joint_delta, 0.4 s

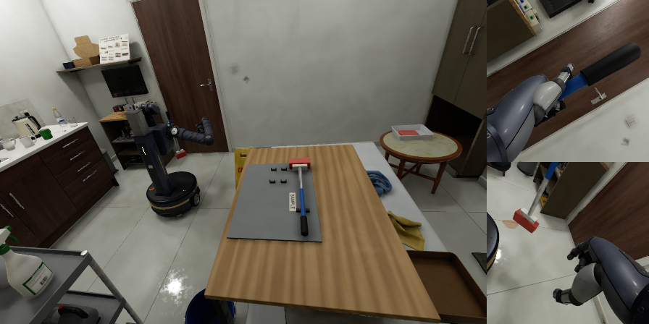R joints -39 73 51 131 108 -69 -29, 356 -309 668, 6 9 -99, 55 83 10, 41, tips 15 8 124, 15 85 125, 7 43 74, -10 40 66, -21 39 60. L joints 26 9 -73 137 108 87 -36, 405 -12 805, 78 -56 28, -56 -82 -11, 0, tips 64 -97 78, 22 -39 61, 6 -39 52, -12 -37 47, -28 -35 52. Torso joints 331. Base. Camera -1621 -1402 1583, 81 28 -51, 24 -96 -14

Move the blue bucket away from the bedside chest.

R500500499499500501499501t500500500i500500500m500501499r500501500l501500499 L500499501500502501497500t500501501i500498497m500495500r500497499l500498497 B405495569
